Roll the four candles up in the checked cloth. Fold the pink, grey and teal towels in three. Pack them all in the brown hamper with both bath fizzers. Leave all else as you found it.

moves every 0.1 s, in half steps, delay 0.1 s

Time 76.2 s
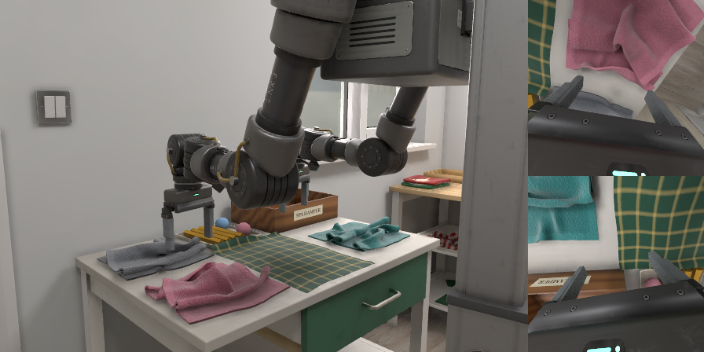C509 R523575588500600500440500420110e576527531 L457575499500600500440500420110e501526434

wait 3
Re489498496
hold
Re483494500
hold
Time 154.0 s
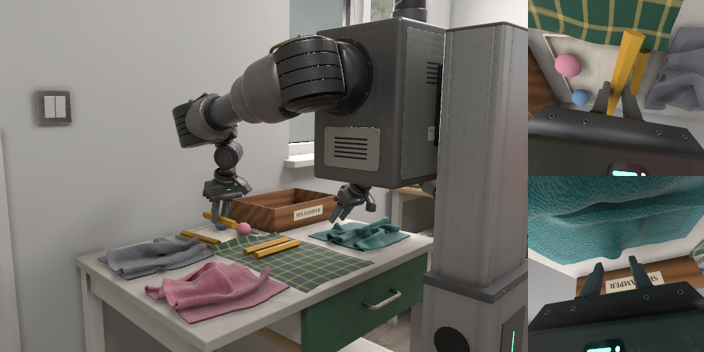C509 R560590612461582542427500432046e641559570 L466582574483596522420500439022e462505502

L546502476498536499500e479482487
L544502477498536499500e483488489
L543500479499536497500
L542500480501536498500
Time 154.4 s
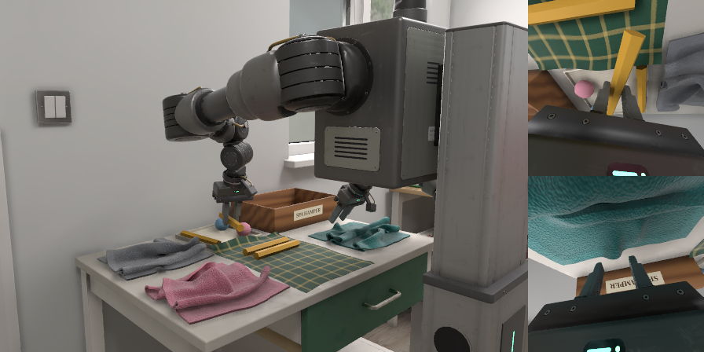C509 R560590612461582542427500432046e641559570 L476582569489596525408499461022e457502498

L542500482500536500500
L543500485500536500500
L543500485500536500500
L541500484500536500500
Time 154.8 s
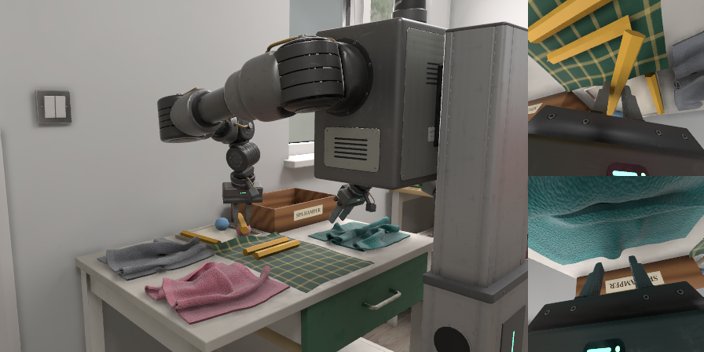C509 R560590612461582542427500432046e641559570 L484582565496596527401500486022e455503496

L539500483500536500500
L539500483500536500500
L541500484498536499500
L542500482498536499500e501494503
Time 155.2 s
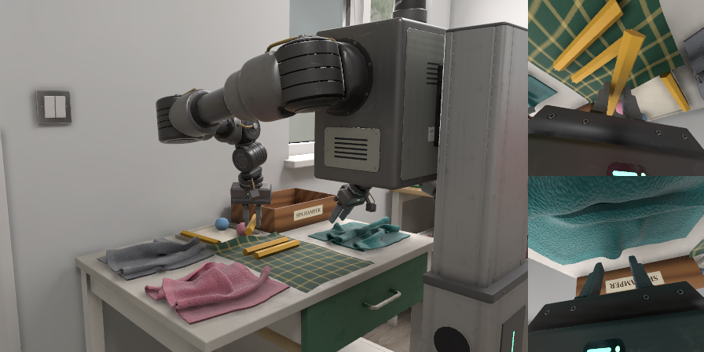C509 R560590612461582542427500432046e641559570 L493582562503596528401499512022e454503496

L540500482500536500500e498494499
L539500479500534500500e500498500
L539500477500532500500e500500500
L540500475501534498500e500500500
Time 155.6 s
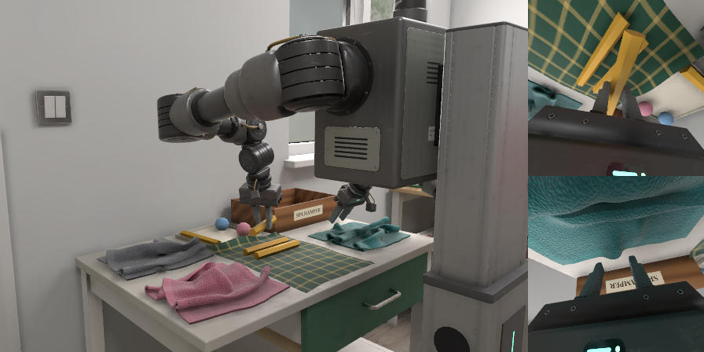C509 R560590612461582542427500432046e641559570 L501582558510596526407500537022e455503496

L541502473500534500500
L541510467498534499500
L544520462498536499500
L537530461500532500500
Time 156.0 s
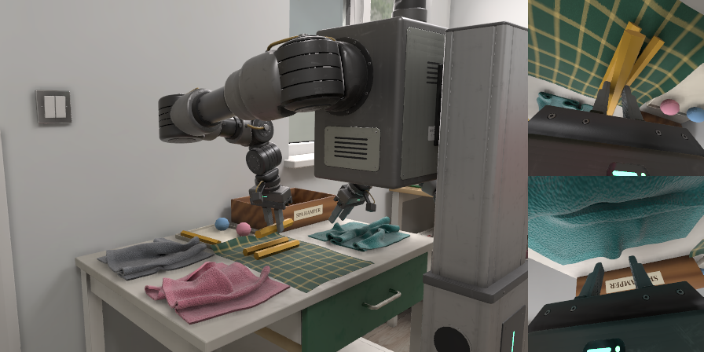C509 R560590612461582542427500432046e641559570 L510583552516596522419500558022e455503496

L531538467500524500500
L520540478500514500500
L509534489
L503526497
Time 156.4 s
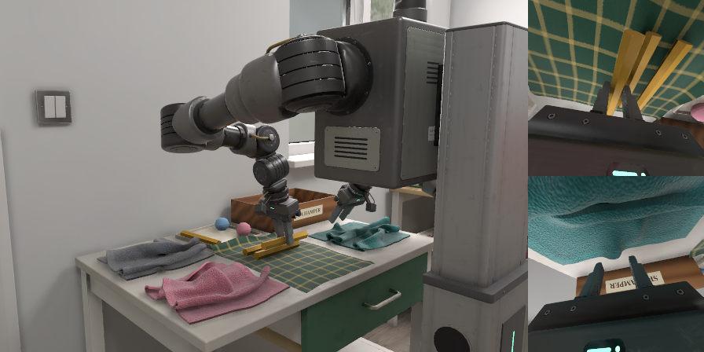C509 R560590612461582542427500432046e641559570 L516590545519596519430500572022e456509496

L500520500
hold
hold
hold
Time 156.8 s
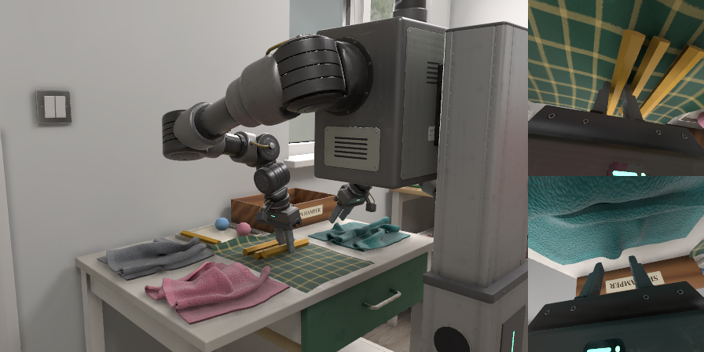C509 R560590612461582542427500432046e641559570 L516595545519596519431500572022e457512495

hold
L501502498
L501504498
L500506500
L500508500
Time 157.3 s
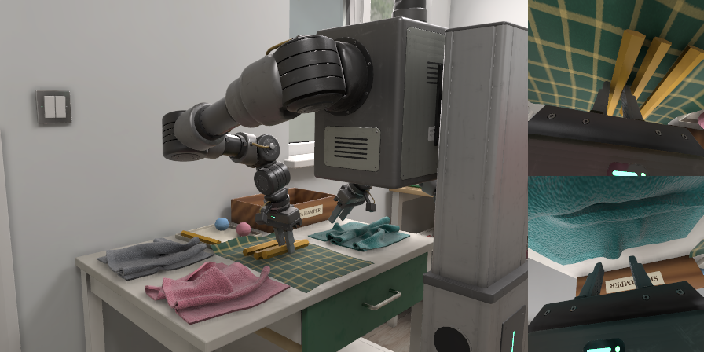C509 R560590612461582542427500432046e641559570 L516595545519596519431500572022e457512495

L500508500501498498500
L500508500
L500508500
L501508498
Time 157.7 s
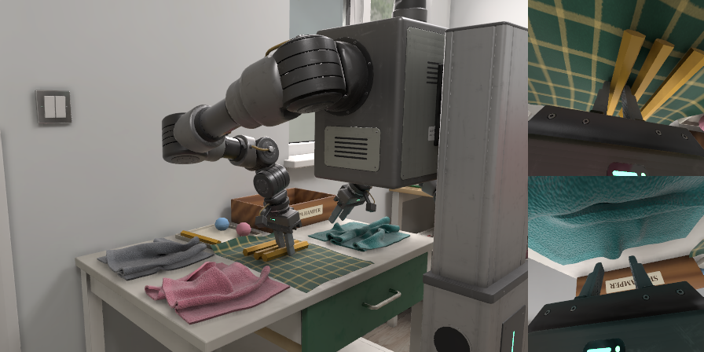C509 R560590612461582542427500432046e641559570 L516597545520596519430500571022e457514494

L500508500
hold
L500500500
hold
hold
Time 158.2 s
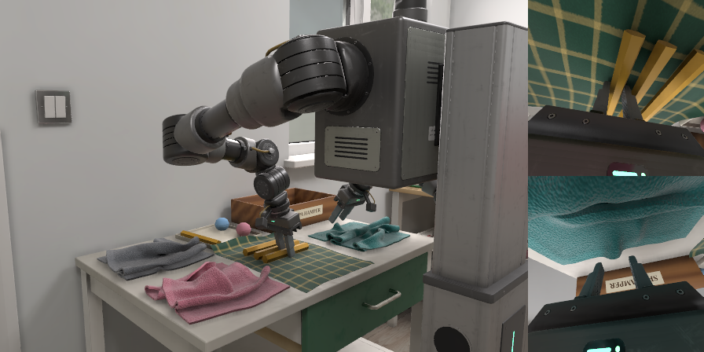C509 R560590612461582542427500432046e641559570 L516598545520596519430500571022e457515494

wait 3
L500500500500500500510
L498500499500500500504
hold
L500500500500500500491
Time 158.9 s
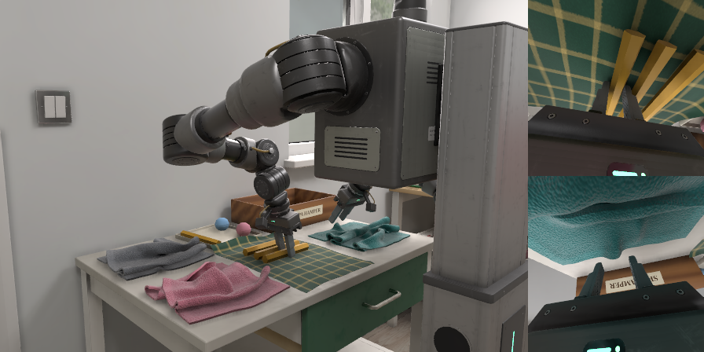C509 R560590612461582542427500432046e641559570 L516598545520596519430500571031e457514494

hold
L500500500500500500503
hold
hold
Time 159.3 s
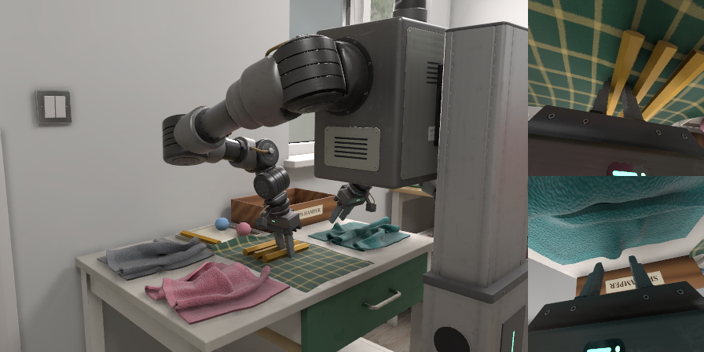C509 R560590612461582542427500432046e641559570 L516598545520596519430500571023e457514494

hold
hold
hold
L499494497
L499486497
